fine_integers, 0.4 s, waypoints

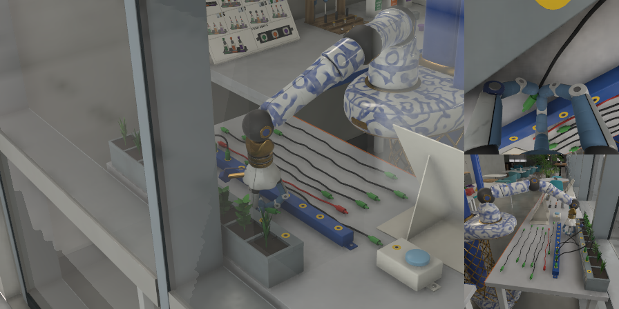R 627 117 20, -10 -8 -99, -88 -46 13, 3, tips 0 -14 131, 2 2 133, -10 6 131. Base. Camera 1569 1372 1013, -50 -73 -47, -81 58 -5
62664,11663,1990,25811,-15617,-617,302,0,-1405,13120,215,239,13282,-961,588,13083,0,0,0

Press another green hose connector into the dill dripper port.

59786,7480,9327,26829,-13951,-870,0,0,-1003,12926,-485,-257,12688,-564,281,12795,-6,-5,-1
